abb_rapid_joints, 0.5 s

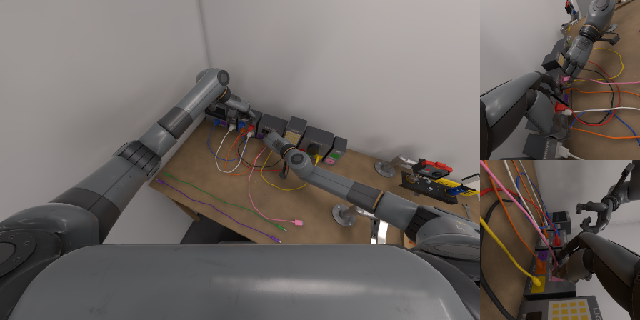R joints 18 53 -56 94 -62 -21 70, 595 -150 904, 77 -17 -61, 45 83 34, 0, tips 17 37 125, 25 67 128, 6 35 76, -12 33 68. L joints 51 19 -34 69 74 -76 -47, 632 -6 972, -3 -5 -100, -9 99 -5, 25, tips 18 -18 107, 27 -75 109, 6 -44 75, -13 -40 67. Torso joints 747. Base. Head 0 58. Camera 118 0 1487, 53 0 -85, 0 -100 0
T_ROB_R: MoveAbsJ [17.9,52.7,-55.9,94.1,-62.3,-21.0,70.0], vmax, fine, tool0;
T_ROB_R: g_MoveTo 0.0;
T_ROB_R: Set_thumb [16.7,36.8,124.5];
T_ROB_R: Set_index [25.2,66.7,127.6];
T_ROB_R: Set_middle [5.6,34.9,76.4];
T_ROB_R: Set_ring [-12.4,33.2,67.8];
T_ROB_L: MoveAbsJ [51.5,18.7,-33.8,68.9,73.7,-75.9,-47.2], vmax, fine, tool0;
T_ROB_L: g_MoveTo 25.1;
T_ROB_L: Set_thumb [17.7,-17.6,107.2];
T_ROB_L: Set_index [26.5,-74.7,108.9];
T_ROB_L: Set_middle [5.6,-43.7,74.7];
T_ROB_L: Set_ring [-13.1,-40.4,66.8];
Set_torso [746.8];
Set_base [0.0,0.0,0.0];
Set_head [-0.1,58.1];

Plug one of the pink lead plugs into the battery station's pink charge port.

T_ROB_R: MoveAbsJ [18.0,52.5,-55.6,93.5,-62.7,-20.7,70.4], vmax, fine, tool0;
T_ROB_R: Set_thumb [14.8,32.8,125.5];
T_ROB_R: Set_index [24.2,54.7,124.6];
T_ROB_R: Set_middle [5.6,35.3,76.0];
T_ROB_R: Set_ring [-12.6,33.5,67.1];
T_ROB_L: MoveAbsJ [51.6,18.6,-33.8,68.7,73.8,-75.8,-47.3], vmax, fine, tool0;
T_ROB_L: g_MoveTo 25.2;
T_ROB_L: Set_thumb [17.5,-17.4,107.4];
T_ROB_L: Set_index [26.9,-75.0,108.9];
T_ROB_L: Set_middle [5.6,-44.1,74.3];
T_ROB_L: Set_ring [-13.3,-40.3,66.2];
